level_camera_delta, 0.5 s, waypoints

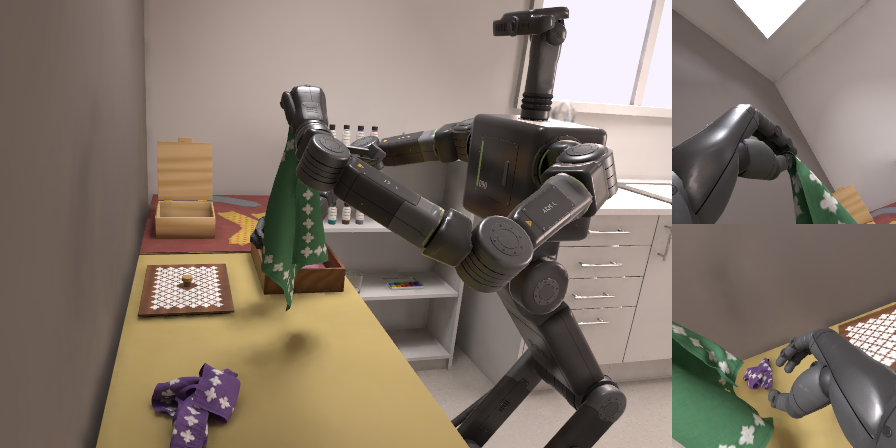R -110 400 1183, 16 25 -95, -99 0 -16, 32, tips 15 23 124, 24 71 125, 6 70 126, -10 40 66, -22 39 60. L -58 95 1066, -28 24 93, 7 97 -23, 0, tips 14 -40 125, 23 -48 125, 5 -49 126, -10 -43 56, -22 -42 51. Base. Camera 587, 2 28 96, 100 -7 0

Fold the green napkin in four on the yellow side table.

R500500499500500500501t500501500i500500500m500500500r500500500l500500500 L500500500500500500500t503480493i498508496m500509495r500500500l501501500
